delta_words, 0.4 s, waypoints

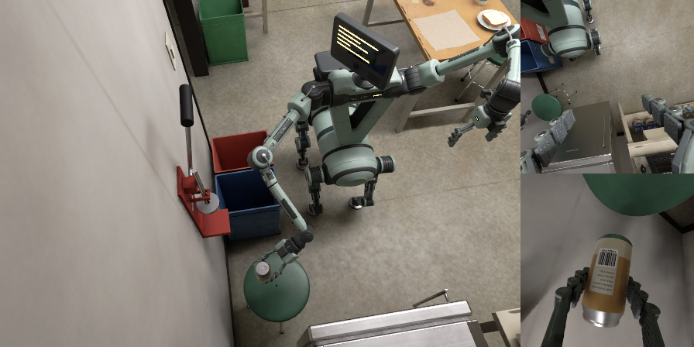R -56 1401 332, -73 51 -46, 52 -1 -85, 63. L 643 980 649, 0 100 0, 99 0 15, 116. Camera 2095, -4 87 49, 100 5 0

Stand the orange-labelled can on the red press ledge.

R left 20 up 141 away 47 cw 2 tipleft 1 close 6 L tipaway 0
